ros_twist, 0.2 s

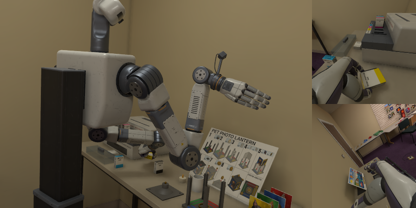R 368 -523 524, 66 -66 -36, -71 -71 0, 96, tips 15 -12 123, 21 106 124, 4 106 125, -13 107 122, -28 104 102. L 594 157 63, 55 14 -82, 25 -97 0, 27, tips 15 -17 124, 15 -74 125, 6 -44 65, -10 -42 57, -21 -41 52. Base. Camera -704 -888 632, 78 61 -15, 63 -78 7

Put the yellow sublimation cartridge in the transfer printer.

right_twist: {linear: {x: 0.000, y: 0.000, z: 0.000}, angular: {x: 0.00, y: 0.00, z: 0.00}}
right_gripper: {position: 0.096}
right_thumb: {thumb_x: 0.000, thumb_y: 0.000, thumb_z: 0.000}
right_index: {index_x: 0.000, index_y: 0.000, index_z: 0.000}
right_middle: {middle_x: 0.000, middle_y: 0.000, middle_z: 0.000}
right_ring: {ring_x: 0.000, ring_y: 0.000, ring_z: 0.000}
right_little: {little_x: 0.000, little_y: 0.000, little_z: 0.000}
left_twist: {linear: {x: 0.000, y: 0.000, z: 0.000}, angular: {x: 0.00, y: 0.00, z: 0.00}}
left_gripper: {position: 0.013}
left_thumb: {thumb_x: 0.000, thumb_y: 0.000, thumb_z: 0.000}
left_index: {index_x: 0.000, index_y: 0.000, index_z: 0.000}
left_middle: {middle_x: 0.000, middle_y: -0.005, middle_z: -0.007}
left_ring: {ring_x: -0.005, ring_y: -0.003, ring_z: -0.001}
left_little: {little_x: 0.000, little_y: 0.000, little_z: 0.000}
cmd_vel: {linear: {x: 0.000, y: 0.000}, angular: {z: 0.00}}
